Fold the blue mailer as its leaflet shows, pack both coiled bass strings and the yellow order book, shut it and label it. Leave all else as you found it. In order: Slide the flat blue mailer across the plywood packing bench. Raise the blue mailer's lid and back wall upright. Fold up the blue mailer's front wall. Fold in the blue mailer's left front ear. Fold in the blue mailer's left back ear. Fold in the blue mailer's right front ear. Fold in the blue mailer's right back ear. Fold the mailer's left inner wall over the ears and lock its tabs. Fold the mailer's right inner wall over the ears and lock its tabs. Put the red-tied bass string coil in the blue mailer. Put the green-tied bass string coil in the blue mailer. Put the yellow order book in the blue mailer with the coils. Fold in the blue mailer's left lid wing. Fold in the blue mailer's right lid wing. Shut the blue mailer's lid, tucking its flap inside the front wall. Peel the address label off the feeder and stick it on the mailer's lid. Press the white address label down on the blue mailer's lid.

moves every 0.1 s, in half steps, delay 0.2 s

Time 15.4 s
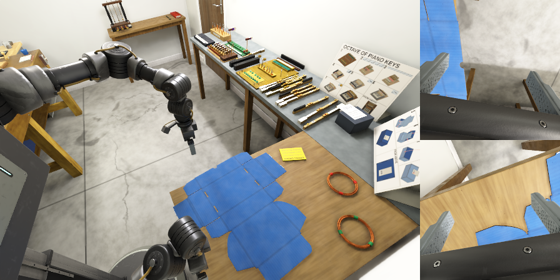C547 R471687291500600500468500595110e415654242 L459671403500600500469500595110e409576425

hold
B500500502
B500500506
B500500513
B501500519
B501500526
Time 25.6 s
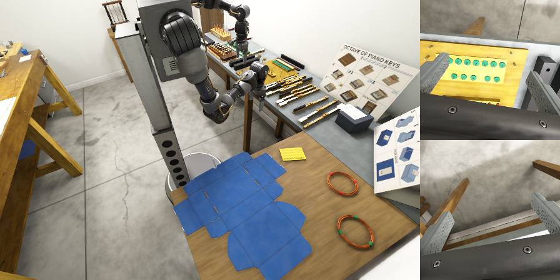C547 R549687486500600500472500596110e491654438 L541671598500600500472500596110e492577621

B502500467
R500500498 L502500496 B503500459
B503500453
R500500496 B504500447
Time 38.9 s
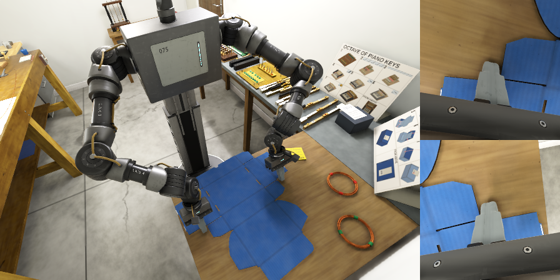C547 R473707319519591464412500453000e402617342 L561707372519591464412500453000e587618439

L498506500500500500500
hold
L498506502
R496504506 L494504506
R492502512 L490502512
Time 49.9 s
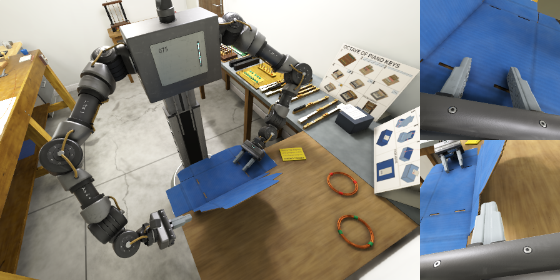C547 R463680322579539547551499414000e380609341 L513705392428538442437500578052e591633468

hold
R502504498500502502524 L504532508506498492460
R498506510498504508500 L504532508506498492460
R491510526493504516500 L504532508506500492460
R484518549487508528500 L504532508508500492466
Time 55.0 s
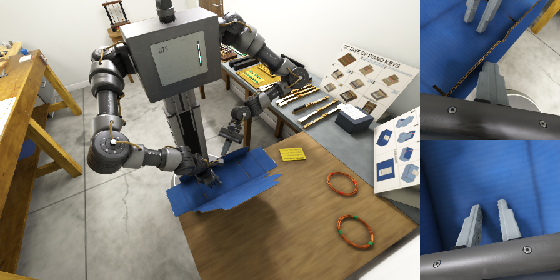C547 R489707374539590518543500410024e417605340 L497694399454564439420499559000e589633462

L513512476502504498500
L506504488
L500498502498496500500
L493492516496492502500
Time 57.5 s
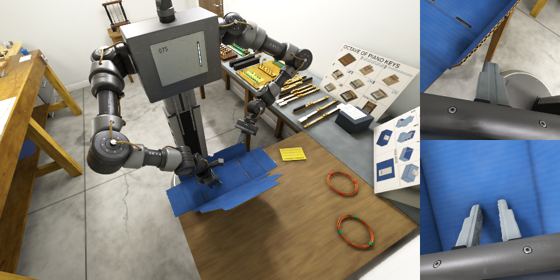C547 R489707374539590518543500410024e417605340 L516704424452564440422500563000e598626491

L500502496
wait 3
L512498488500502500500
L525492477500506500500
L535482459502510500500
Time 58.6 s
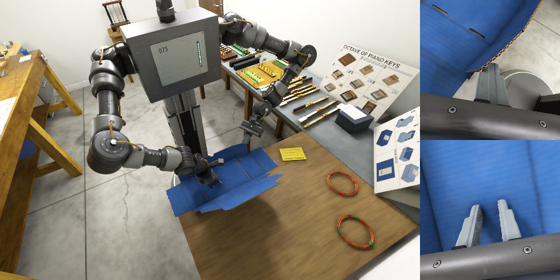C547 R489707374539590518543500410024e417605340 L523700415447565445428500569000e601619483

L467492427504524494500
L448504444506524492500
L437510458508526488500
L431518480511526484500
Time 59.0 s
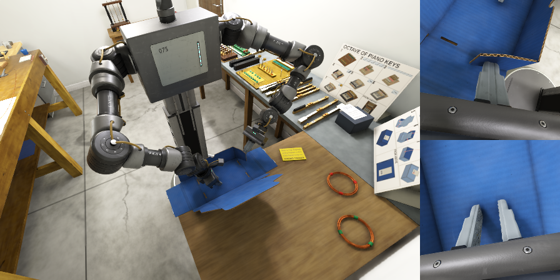C547 R489707374539590518543500410024e417605340 L518697401442568456440500580000e599617464

L430520498511526480500e456500398
L444522510511520482500
L462518513506514486500
L482512511504508492500
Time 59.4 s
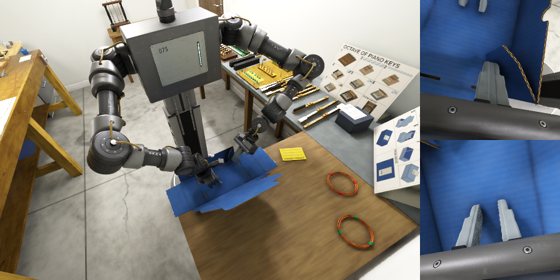C547 R489707374539590518543500410024e417605340 L504700398443577472456500590000e591618444

L498504502
L514494490498496506500
L533488483496488512500
L561482486491478520500
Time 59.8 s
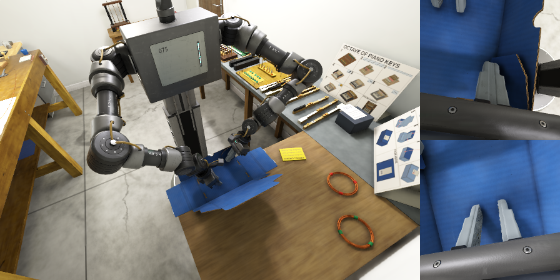C547 R489707374539590518543500410024e417605340 L501702400446581476460500592000e589618442

L586480493487472524500
L602480502489474520500
L608484502494480512500
L610488488
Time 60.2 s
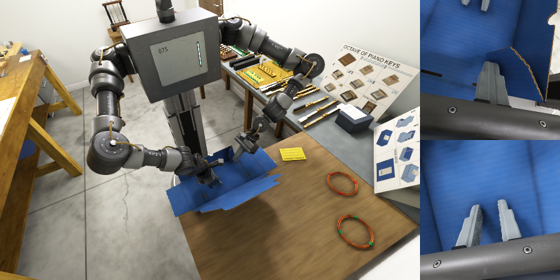C547 R489707374539590518543500410024e416605340 L514698398441571462446500584000e598617461

L609492472498496502500e519462525
L606502450
L594514433
L577522421500506502500
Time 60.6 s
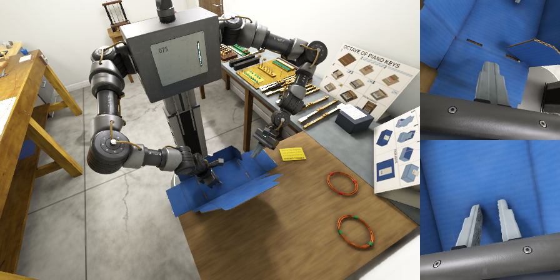C547 R489707374539590518543500410024e417605340 L536695395441568456441500581000e603610468

L559526418498516506500
L533530423494530514500
L510534436491542520500
L484526451491542520500
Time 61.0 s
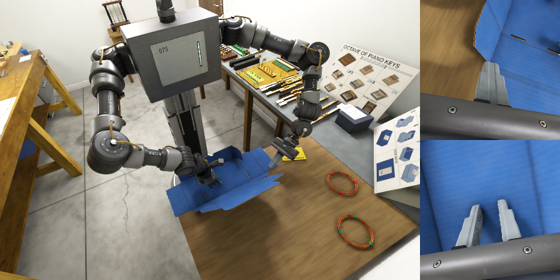C547 R489707374539590518543500410024e417605340 L551699379435565460447500585000e597613454

L461516465491534516500
L454498498
L459480535500500500500
L462468551502484496500e561464574
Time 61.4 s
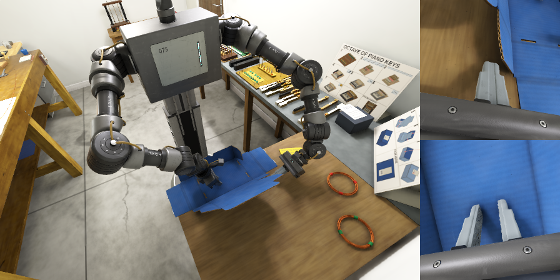C547 R489707374539590518543500410024e417605340 L546704371419554477472500596000e586619438

L452470548502474492500e555472582
L439476534504468490500
L429484516506464490500
L424496495508462488500
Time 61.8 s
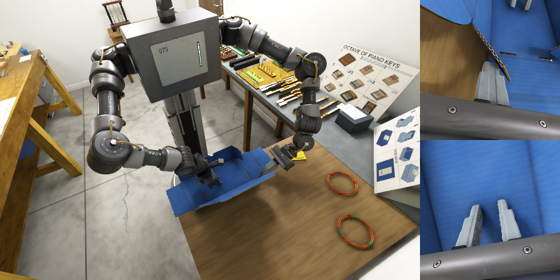C547 R489707374539590518543500410024e417605340 L536698380425557467461501592000e596614453

L427506477510462486500
L437516458515460482500
L452526444521460479500
L468528443519468481500
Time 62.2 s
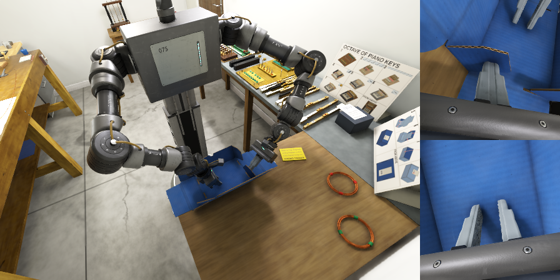C547 R489707374539590518543500410024e417605340 L521697379441566453438500578000e594618451

L486524451515480484500
L499518470510490490500
hold
L506500504498502502500
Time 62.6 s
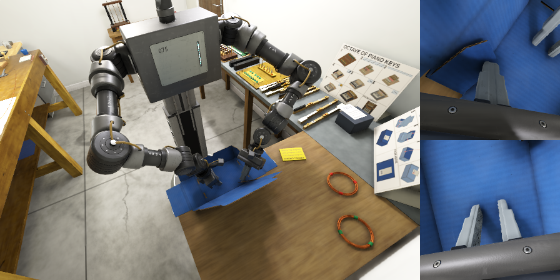C547 R489707374539590518543500410024e417605340 L515702369460578452423500564000e586620438

L507492518494508506500
L517484537488518514500
L528476549481528519500
L546476554481536521500
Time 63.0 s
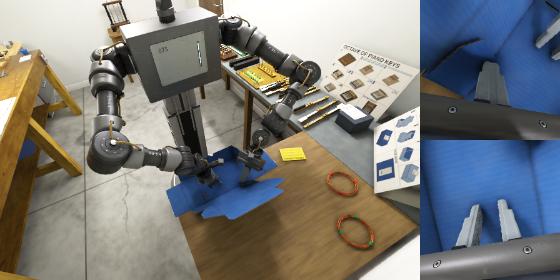C547 R489707374539590518543500410024e417605340 L515701371457576452425500567000e589619443

L558476548485540518500
L548466548496534506500e535450535
L524450551504526494500e529436515
L505452540508518488500
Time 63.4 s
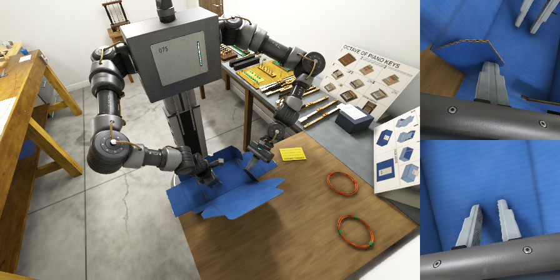C547 R489707374539590518543500410024e417605340 L525695382437564457444500583000e598613456

L499468526506510490500
L500486512504506494500
L502496504
hold
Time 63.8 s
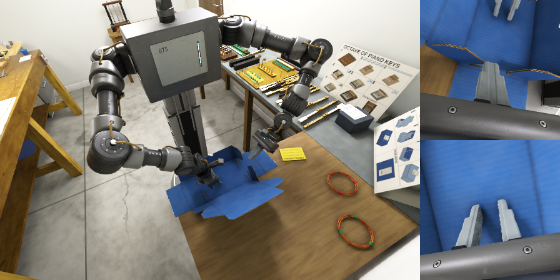C547 R489707374539590518543500410024e417606340 L526687390437570466453501589000e601605457

hold
R498510502500500502476 L488498492504500492540
R496494500 L470496487509502484540
R478470493502504496500 L443494478515504473540
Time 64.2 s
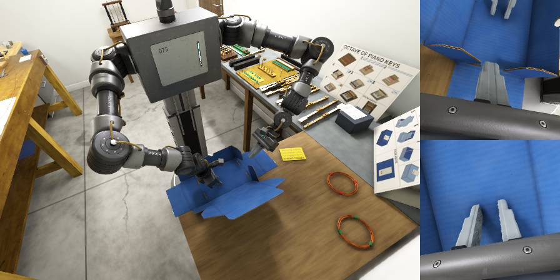C547 R489707374539590518543500410024e417605340 L526686390437571468454500589000e601604456

R455450482504508490500 L423500473519504463540
R425458473507512484500 L417524469515504467540
R407478469507516480500 L421556469511502476540
R401492467507518478500 L435574474506500486531
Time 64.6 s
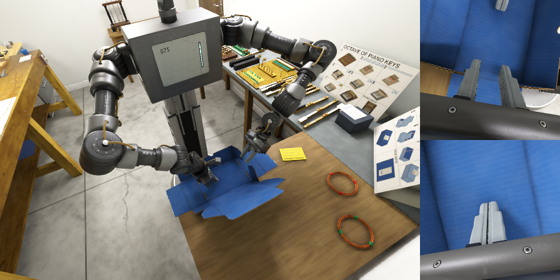C547 R483700372542589518540500408000e403601338 L514686385452585477456500590042e589600433

R403492469507518476500 L447572478504500490500e428540439
R403492467507516476500e336518544 L466556487502500494500
R401492473507516478500 L482540493
R400500491507518480500 L494534498500500498500
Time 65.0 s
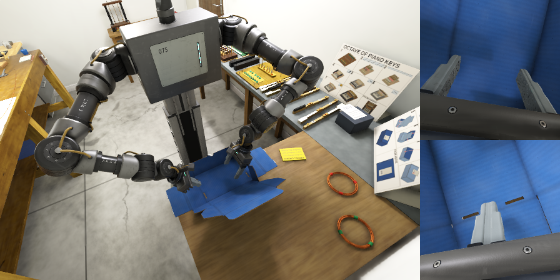C547 R463697365558580516528499404000e369604342 L501700380461590482457500590080e575608420

R409508517505520480500 L500534500
R428520552503518484500 L502530500
R445528576502516488500 L502526502
R455532588502516490500 L500526506500498500500
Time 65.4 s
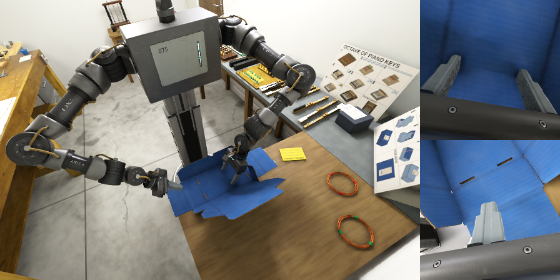C547 R443698364570570510515500401000e346607355 L500706379462591482457500590080e573612419

R465530583502516492500 L498526508
R500522570502510494500e497546522 L496526512502496498500
R536512553500506496500e526548501 L496526514
R549504534 L496526514
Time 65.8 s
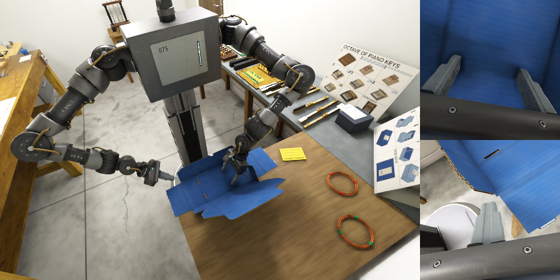C547 R434704382575566503504500400000e339616364 L500707379461590481457500590080e573613420

R539502519 L496526514502498500500
R522500509
hold
hold
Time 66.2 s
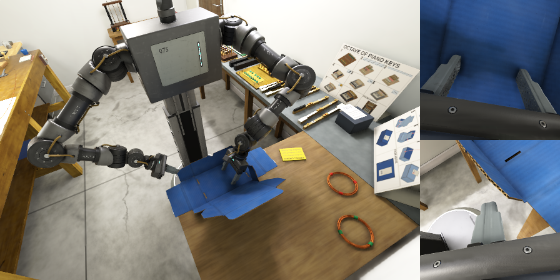C547 R443705389576565502503500400000e345623362 L500707380462590480455500589079e574613420

hold
R503494484
R505488470500498500500
R514478450500494500500
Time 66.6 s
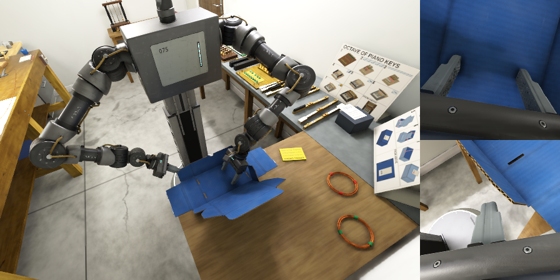C547 R443704388576565502503500400000e345622362 L500707380462590480455500589079e574613420

R522472443502488500500 L496526514502500498500
R538472443502484502500
R554476452500480506500
R567480468498476506500e574474447
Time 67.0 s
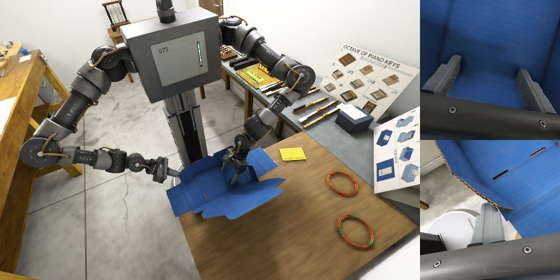C547 R447699378576565508510501401000e348615356 L500707380462590480455500589079e574613420

R575488485498476508500
R576500507498476510500
R573508525496474512500
R559518542493474518500
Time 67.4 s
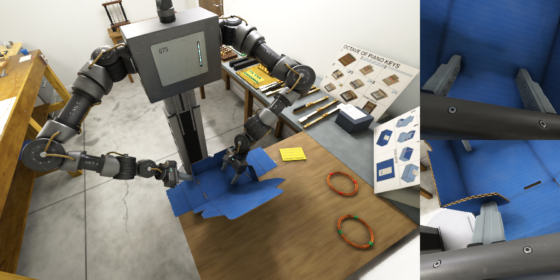C547 R462697375570569519527500404000e364612346 L500707380462590480455500589079e573613420

R544522554491476522500
R526522551493480520500
R515518539494484514500
R505510520496492508500
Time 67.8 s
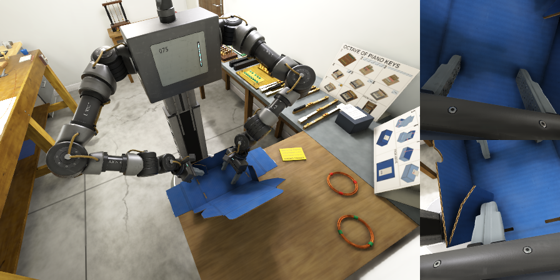C547 R472701384556578527543500410000e385612341 L500707380462590480455500589079e573613420

R500502504500498502500
R496494486504504496500e484494499
R491488470504512490500e458494503
R474480451507520482500e415496513
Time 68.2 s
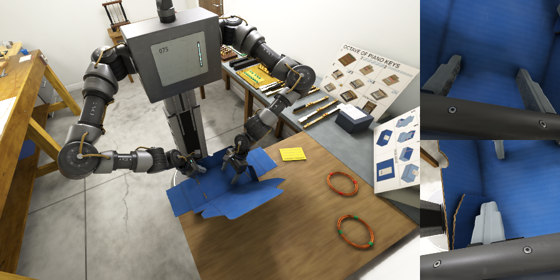C547 R472701386554580528545500411000e388612341 L500707380462590480455500589079e573613420

R456476436511526476500e383498524
R438478430509526478500e381492530
R432484428504522486500e399482528
R439488418502512492500e427470519
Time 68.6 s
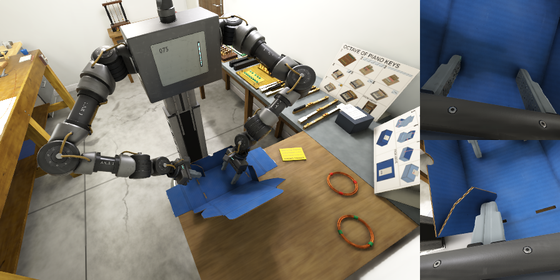C547 R464697374568570522530500405000e368611345 L500707380462590480454500589079e574613420

R453492406
R468500397
R484508393
R500516392
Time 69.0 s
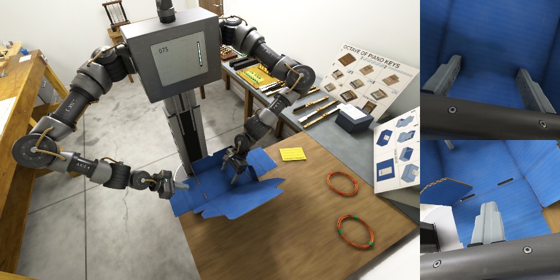C547 R453695356571568519525500403000e358605347 L500707380462590480454500589079e573613420

R516524396500496498500
R531528415504482492500
R538528435506468486500
R542526455509462482500
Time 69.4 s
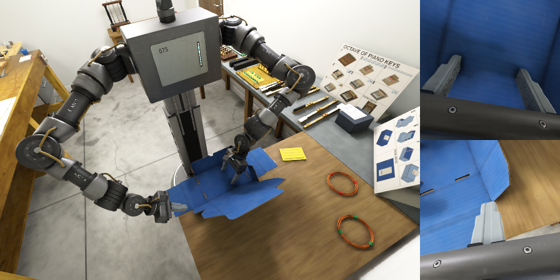C547 R456699335572565524531501405000e367607344 L499707380462590480454500589079e574613420

R541526467509460480500
R538518491507466482500
R533504525504480490500
R516490553500496498500
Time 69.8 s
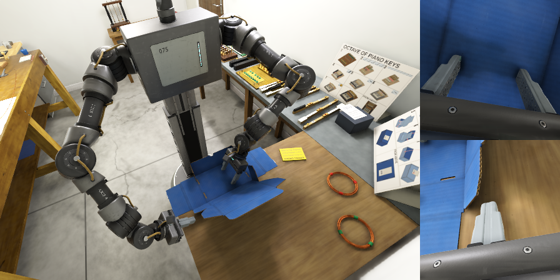C547 R464704329570554547556500417000e390618343 L499707380462590480454500589079e574613420

R494474562498508502500
R486464560496518506500
R496464562496526508500
R514470563496530510500
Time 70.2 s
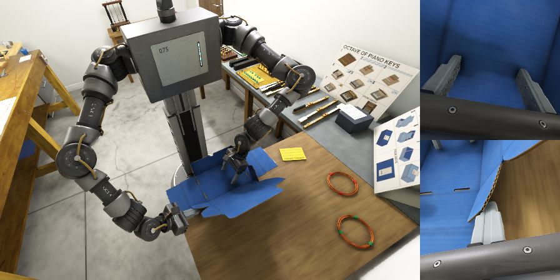C547 R465700341571555544553500415000e381613342 L499707380462590480454500589079e574613420

R532480559496532510500e464490507
R548492554498534512500e496502502
R560504544497536516500
R567514526495538520500
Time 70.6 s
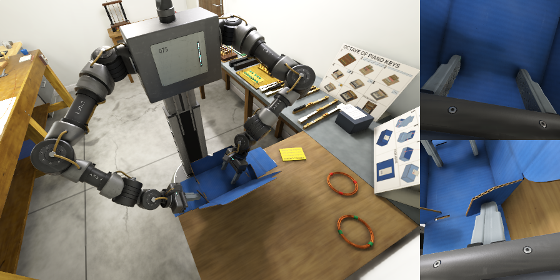C547 R471696353575562525532500405000e372610343 L499707380462590480455500589079e573613420

R570524508495538526500
R562530494497532528500
R549528486497522524500
R529520485497512516500
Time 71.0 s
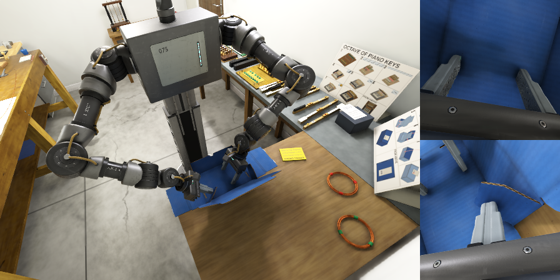C547 R484700356567574505507501400000e386613341 L499707380462590480455500589079e573613420

R512510490
R498502498500500500500
R488494504500496494500
R472484509502488486500
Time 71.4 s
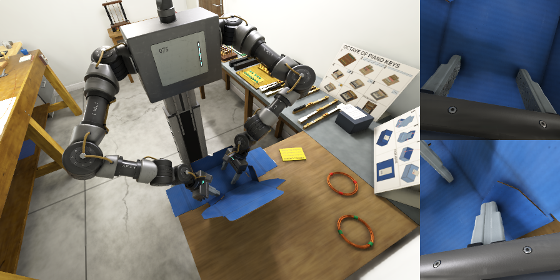C547 R488702355562578501501500400000e392614341 L499707380462590480455500589079e573613420

R452474510503476476500
R436472502505466470500
R426474487505462472500
R428470489507464474500
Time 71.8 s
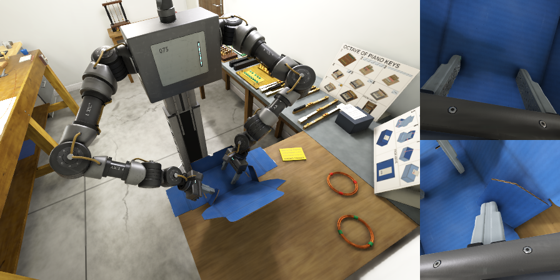C547 R479697357572569513516501401000e378613342 L499707380462590480455500589079e574613420

R438458510507470474500
R453454528509478476500e448480512
R469464527507488482500
R483478515504494490500
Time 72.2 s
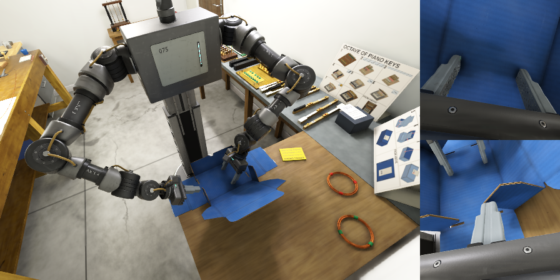C547 R466689358578554531537500407000e365608345 L499707380462590480455500589079e574613420

R494492506
R500498502502498498500
hold
hold
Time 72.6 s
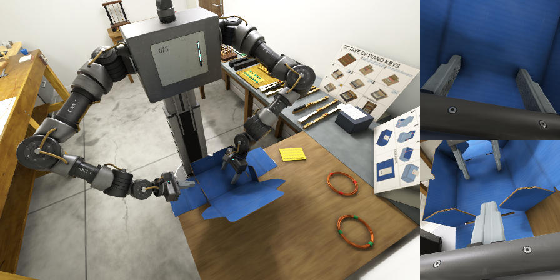C547 R463686360580550535540500408000e362607346 L499707380462590480455500589079e573613420

R516494505508500490540
R534484511517500481540
R551474520527500469540
R561470524533498461540
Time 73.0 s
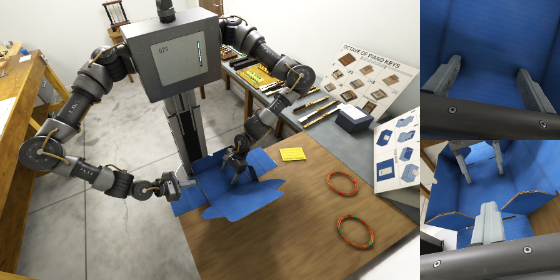C547 R466685362583542538540503408012e363611347 L499707380462590480455500589079e573613420

R551484522529498465540
R532504513517500479540
R514520506508502490540
R502524506504500496540
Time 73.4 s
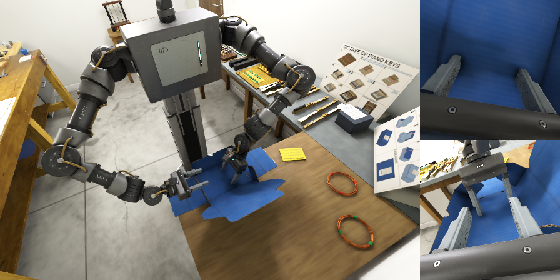C547 R476681366588516544543511410069e369623350 L499707380462590480455500589079e573613420

R494520512502500500526
R491516516500500502500
R492524514492500498500
R494526506484500493500
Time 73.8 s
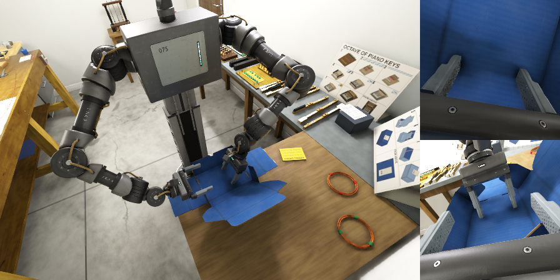C547 R476684369589513544543509410109e369626351 L499707380462590480454500589079e573613420

R496524502488502496500
hold
R500514498504500504500
R500512496
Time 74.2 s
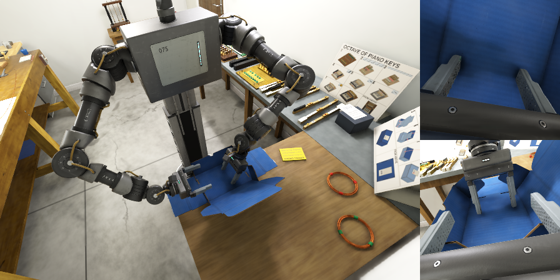C547 R475686370590513542542497409109e369628352 L499707380462590480454500589079e573613420

R500512496506500504460
R500516498506500504460
R500520498506498504460
R502522500506498504460
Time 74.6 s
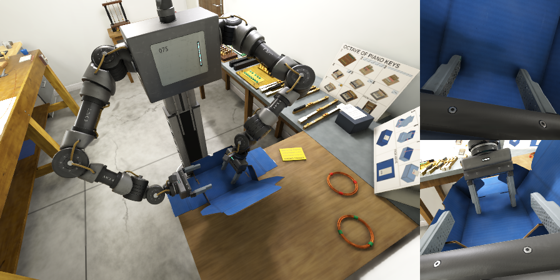C547 R476686370590513542543497410099e369628352 L499707380462590480454500589079e573613420

R506524502504500504460
R508524504504500504460
R506526504504500502473
R506524502
